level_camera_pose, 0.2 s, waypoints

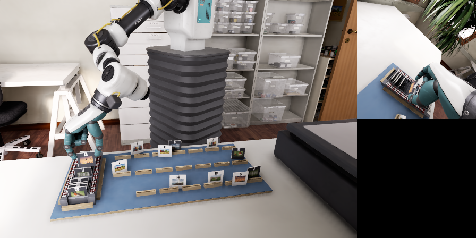R -245 344 552, 0 100 0, -95 0 -30, 27, tips 15 17 125, 15 75 125, 7 43 69, -10 41 61, -21 40 55. Base. Camera 460, 1 39 92, 100 -2 0
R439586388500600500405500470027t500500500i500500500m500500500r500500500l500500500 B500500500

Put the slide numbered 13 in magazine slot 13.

R435587386500600500402500479012t501504499i501496499
